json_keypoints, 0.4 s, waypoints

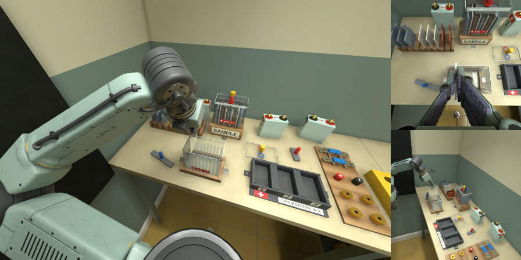R 585 -7 192, 47 -17 -87, -33 -94 0, 3. Base. Head -2 42. Camera 239 -3 497, 74 -3 -67, -3 -100 0
{"arm": {"points": [528.3, 12.7, 296.2, 588.9, 3.7, 192.4, 581.1, -18.1, 192.4]}, "base": [0.0, 0.0, 0.000], "head": [-0.034, 0.731]}

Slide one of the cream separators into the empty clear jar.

{"arm": {"points": [539.8, 7.2, 245.9, 594.0, -0.2, 138.6, 587.3, -19.0, 138.4]}, "base": [-0.1, 0.1, 0.000]}
